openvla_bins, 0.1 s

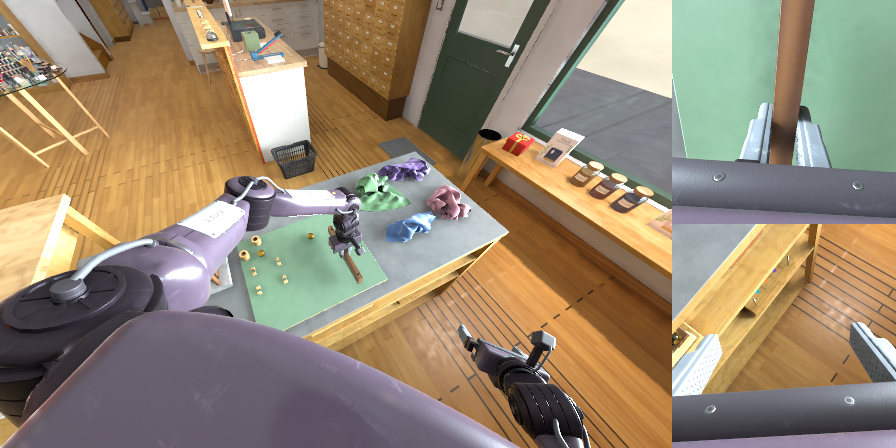R 368 283 540, 27 0 96, 91 32 -25, 110. L 34 115 872, 1 61 79, -90 35 -26, 17. Base. Camera 825, 0 -61 -79

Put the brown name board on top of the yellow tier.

128 127 127 128 128 128 255 128 127 127 128 128 128 0 128 128 128
